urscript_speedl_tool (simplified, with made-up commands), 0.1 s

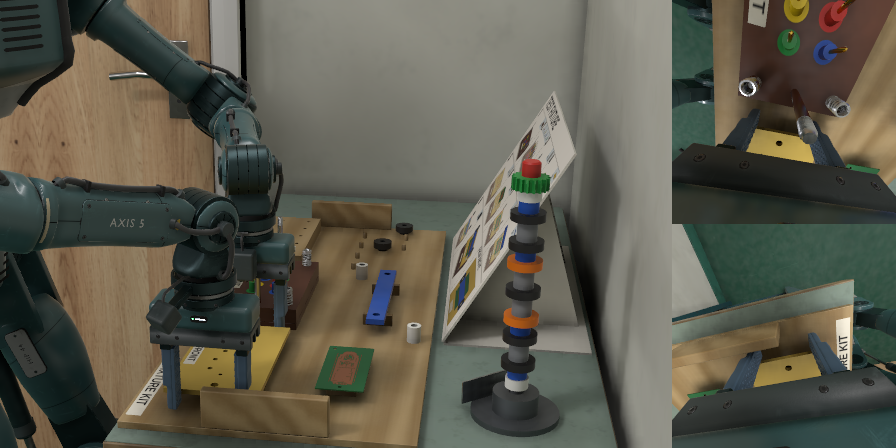R -139 529 988, 0 100 0, -99 -1 15, 66. L -108 529 1192, 0 100 0, 99 0 -15, 66. Base. Camera 557, 0 31 95, 100 -1 0

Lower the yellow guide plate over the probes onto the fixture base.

right: speedl(in_tool([-0.041, 0.002, -0.003, 0.04, 0.01, 0.00]), a=5)
right: rq_move(103)
left: speedl(in_tool([-0.037, -0.002, -0.008, 0.00, 0.00, 0.00]), a=5)
left: rq_move(103)
set_base([0.000, 0.000, 0.00])
